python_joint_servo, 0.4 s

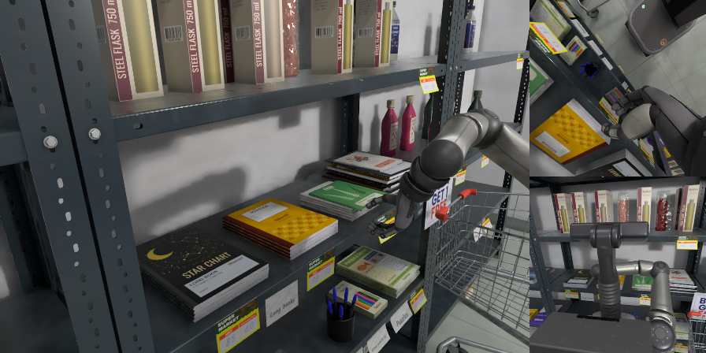R joints 121 10 93 110 89 93 100, 410 102 111, 94 1 -34, -34 0 -94, 27, tips 13 20 104, 17 59 105, 4 59 105, -11 60 102. Torso joints 593. Base. Camera 43 770 459, 68 -65 -32, -70 -71 -5
arm.servo_j([2.112, 0.169, 1.621, 1.923, 1.552, 1.621, 1.749])
arm.gripper.move(0.027)
arm.move_thumb(0.013, 0.020, 0.104)
arm.move_index(0.017, 0.059, 0.105)
arm.move_middle(0.004, 0.059, 0.105)
arm.move_ring(-0.011, 0.060, 0.102)
torso.move(0.593)
base.move(0.000, 0.000, 0.000)

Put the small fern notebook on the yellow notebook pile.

arm.servo_j([2.112, 0.173, 1.623, 1.928, 1.553, 1.621, 1.751])
arm.gripper.move(0.026)
arm.move_middle(0.003, 0.059, 0.106)
base.move(-0.015, -0.006, 0.000)
